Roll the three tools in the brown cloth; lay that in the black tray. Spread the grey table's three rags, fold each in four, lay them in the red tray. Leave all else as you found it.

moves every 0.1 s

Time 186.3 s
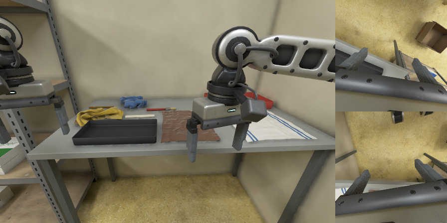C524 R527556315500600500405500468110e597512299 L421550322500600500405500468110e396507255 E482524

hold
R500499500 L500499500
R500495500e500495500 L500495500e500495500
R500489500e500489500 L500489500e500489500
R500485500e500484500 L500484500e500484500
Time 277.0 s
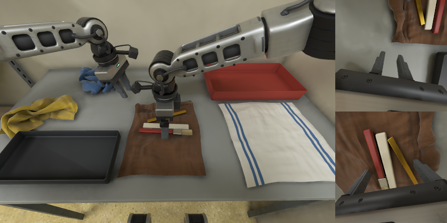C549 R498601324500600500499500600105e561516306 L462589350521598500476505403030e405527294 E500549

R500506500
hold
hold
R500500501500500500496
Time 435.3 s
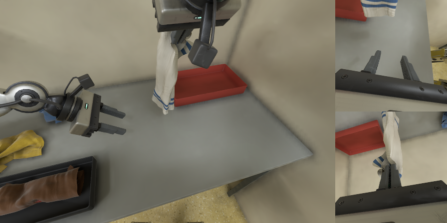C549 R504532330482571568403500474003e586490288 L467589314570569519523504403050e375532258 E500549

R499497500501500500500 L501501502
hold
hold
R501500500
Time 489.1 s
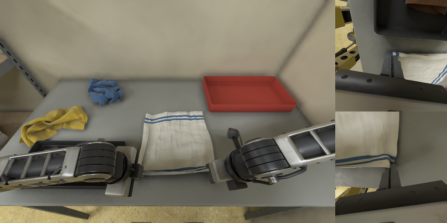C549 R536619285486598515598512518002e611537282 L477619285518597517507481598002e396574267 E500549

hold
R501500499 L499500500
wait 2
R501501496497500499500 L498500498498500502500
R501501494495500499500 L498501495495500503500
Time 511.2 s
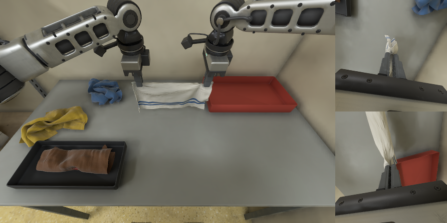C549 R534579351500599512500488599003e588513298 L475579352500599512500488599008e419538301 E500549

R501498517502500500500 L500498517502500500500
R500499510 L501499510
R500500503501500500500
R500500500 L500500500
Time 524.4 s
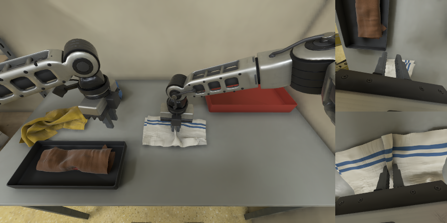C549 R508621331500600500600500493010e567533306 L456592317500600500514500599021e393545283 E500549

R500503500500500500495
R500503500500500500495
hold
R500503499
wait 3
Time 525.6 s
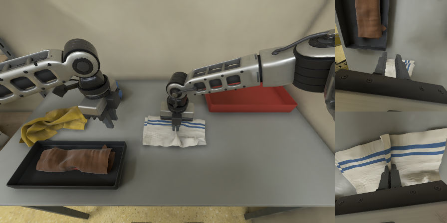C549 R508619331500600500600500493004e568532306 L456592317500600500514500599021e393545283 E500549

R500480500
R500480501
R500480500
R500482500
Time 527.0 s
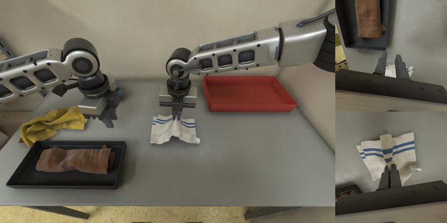C549 R508602331500600500600500493004e570521305 L456592317500600500514500599021e393545283 E500549

R500480500
R500481500
R500485500
R500491500
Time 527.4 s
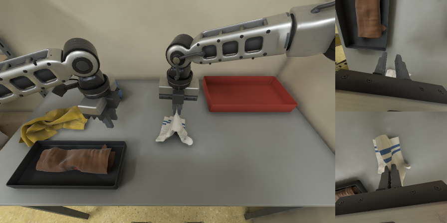C549 R508594331500600500600500493004e571517304 L456592317500600500514500599021e393545283 E500549

hold
hold
hold
R500494500
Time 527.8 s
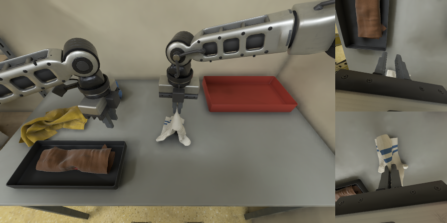C549 R508593331500600500600500493004e572517304 L456592317500600500514500599021e393545283 E500549

R500486501
R501480501
R501479501
R501479501
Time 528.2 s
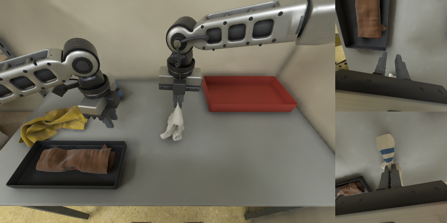C549 R508585331500600500600500493004e572514303 L456592317500600500514500599021e393545283 E500549

R501479502
R504481502
R506483504500499500500
R508484506500498500500
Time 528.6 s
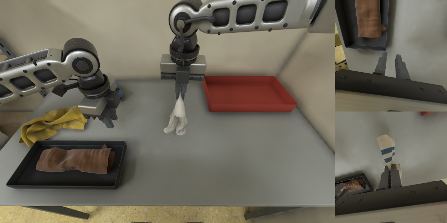C549 R510577332500600500600500494004e574510302 L456592317500600500514500599021e393545283 E500549

R510486507
R510488506500498499500
R508490505
R505494503500499500500
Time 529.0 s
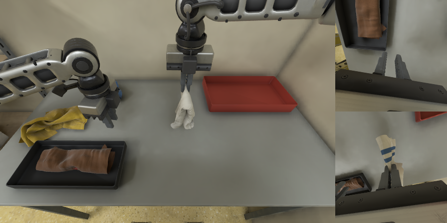C549 R514572335501600500600499496004e576508301 L456592317500600500514500599021e393545283 E500549

hold
hold
hold
hold
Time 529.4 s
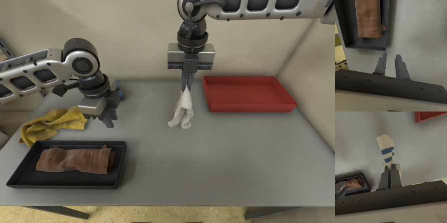C549 R514572335500600500600500496004e577508301 L456592317500600500514500599021e393545283 E500549

hold
hold
R501500500 B500500501
L499500499 B500500503
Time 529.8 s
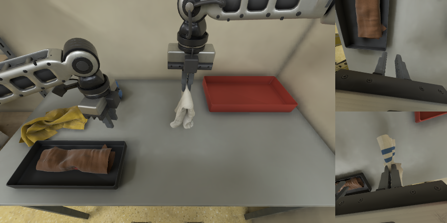C549 R514572335500600500600500496004e577508301 L456592317500600500514500599021e393545283 E500549

R503500499500501500500 L498500499 B501500506
R504500499 L496500498 B501500509
R505500499500501500500 L495500498500499500500 B501500512
R506500498500502500500 L495500498500498500500 B501500515
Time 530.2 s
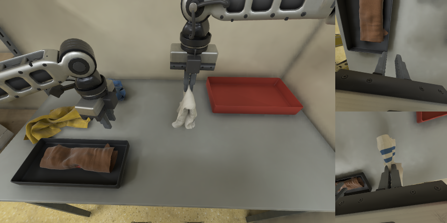C549 R516572334500600500600500495004e579508300 L454592317500600500513500599021e392544283 E500549

R508499497500502500500 L496500498 B501500517
R511500497500503500500 L496500498500499500500 B502500519
R513500496500503500500 L496500498500499500500 B502500521
R514500495500503500500 L497500499 B502500522
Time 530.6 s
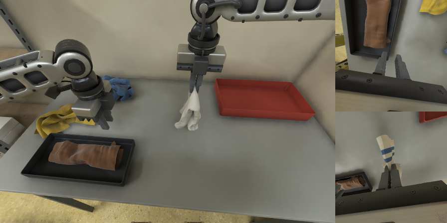C549 R520572333500600500600500490004e583508298 L453592316500600500511500599021e391544281 E500549

R515500495500504499500 L497500499500499500500 B502500523
R516500495500504499500e513496493 B502500523
R516500495499504500500e514496492 B502500523
R517500494499505500500 B502500522
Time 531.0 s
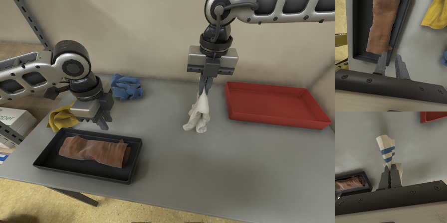C549 R527572331500600500599500484004e589507295 L452592316500600500510500599021e390544281 E500549

R517500493500505500500 B501500522
R517500494500504500500 B501500521
R516500494500504500500 L501500500 B502500519
R515500494500504500500 L502500501500501500500 B502500516
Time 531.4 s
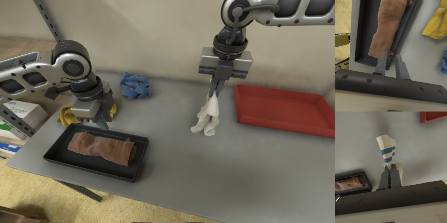C549 R534572328500600500597500478004e595507291 L452592316500600500510500599021e390544281 E500549

R514500495500504500500 L504500502 B501500514
R512499494500503500500 L504500502500501500500 B501500511
R510499495500502500500 L504500502500501500500 B501500509
R508500497500502500500 L504500502500501500500 B500500506
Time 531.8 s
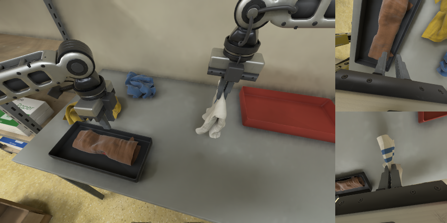C549 R539572326500600500597500474004e600507288 L454592317500600500512500599021e391545282 E500549

R506501498500502499500 L504500502500501500500
R506500497 L504500502500502500500
R505500498500501500500 L504500502
R503500499 L503500501
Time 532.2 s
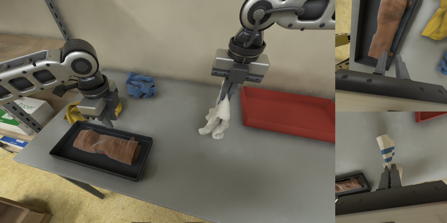C549 R541572325500600500596500472004e602507287 L456592317500600500514500599021e393545283 E500549

R501500500
hold
hold
hold
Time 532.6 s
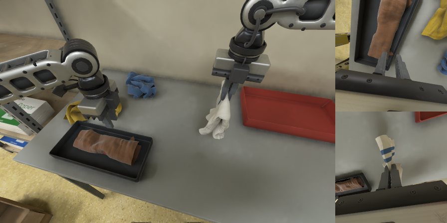C549 R541572325500600500596500472004e602508287 L456592317500600500514500599021e393545283 E500549

hold
hold
hold
hold
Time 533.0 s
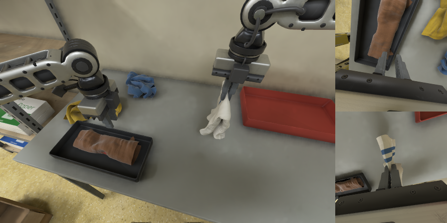C549 R541572325500600500596500472004e602508287 L456592317500600500514500599021e393545283 E500549

hold
E496499
E476496
E445491
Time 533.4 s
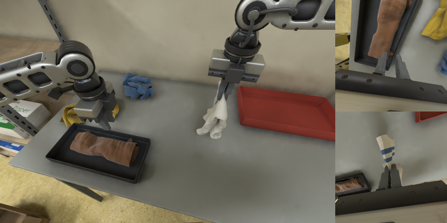C548 R537572327500600500597500476004e599508291 L452592315500600500509500600021e390545278 E497548

E412486
E392483
E391483
E410486
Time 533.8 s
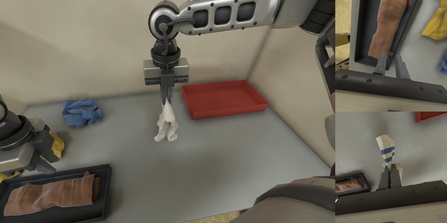C545 R493574332500600500598500519004e564509326 L421594286500600500467500594021e380546227 E473544

E444491
hold
hold
hold
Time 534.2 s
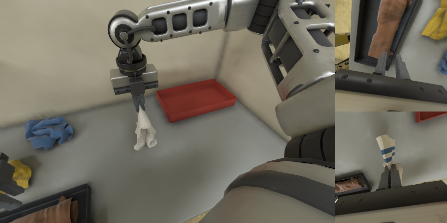C543 R479574330500600500595500532004e550510334 L413594274500600500454500589021e382547210 E465543

hold
hold
hold
R503499503500496500500
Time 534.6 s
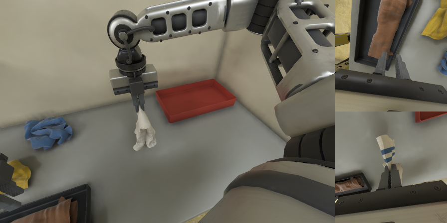C543 R479574330500600500594500533004e550510334 L413594274500600500454500589021e382547210 E465543

R507498505500492500500
R510498507500489500500
R510497508500488500500
R511497509500486500500
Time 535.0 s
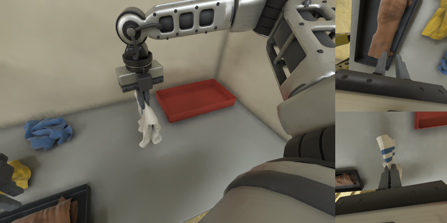C543 R483573333500600500588500548004e554511334 L413594274500600500454500589021e382547210 E465543

R512497509500485500500
R513497509500484500500
R514496510500484500500
R515496511500483499500
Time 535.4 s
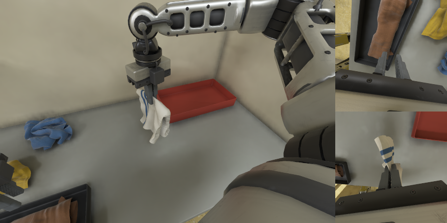C543 R488572338500600500574500567004e560512333 L413594274500600500454500589021e382547210 E465543

R515497512500482500500
R515497512500482500500
R516497512500482500500
R516496513500481500500
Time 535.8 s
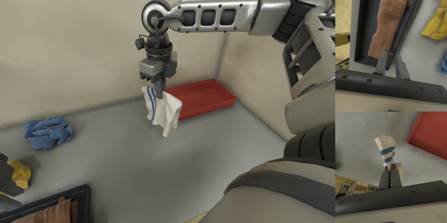C543 R495570343500600500553500585004e566514332 L413594274500600500454500589021e382547210 E465543

R516497513500481500500
R516497513500481499500
R516498513500481499500e511500496
R516498513500482500500
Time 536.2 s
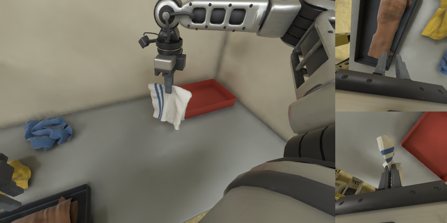C543 R502569348500600500528500596004e571516331 L413594274500600500454500589021e382547210 E465543

R516498513500482500500
R516498514500482500500
R515499515500482499500
R516499515500483499500
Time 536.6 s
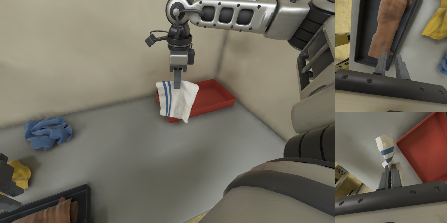C543 R508569354501600500502500600004e575517329 L413594274500600500454500589021e382547210 E465543

R516499515501482499500
R516499516501482498500
R517499517500482497500
R517499518500482497500
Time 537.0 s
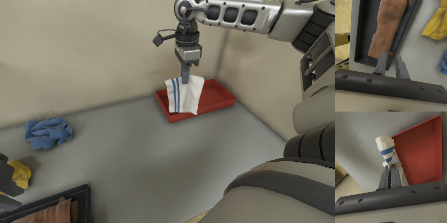C543 R515568362503600501476500597004e577518328 L413594274500600500454500589021e382547210 E465543

R517499518501481497500
R518499518501481496500
R518499518500482496500
R517500518500482496500
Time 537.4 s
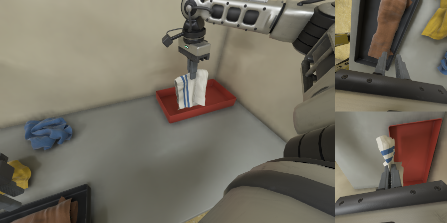C543 R523568369508600503451501587004e578519328 L413594274500600500454500589021e382547210 E465543

R517500519500482495500
R518499519500482495500e498495500
R518499519499482495500e498496500
R517499519499482495500
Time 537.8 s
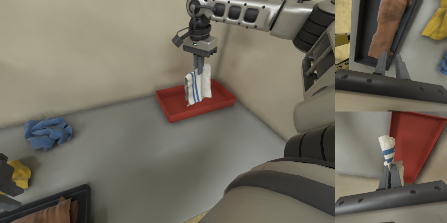C543 R530568377514599505430506571004e578518328 L413594274500600500454500589021e382547210 E465543

R517500518499482495500
R517500518499483495500
R517500518499483495500
R517501519499483494500
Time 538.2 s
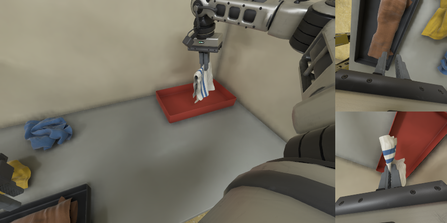C543 R538568385520598507415513551004e577518329 L413594274500600500454500589021e382547210 E465543

R517501519498483494500
R518503519498483494500
R519504520499483493500
R519505521499483493500
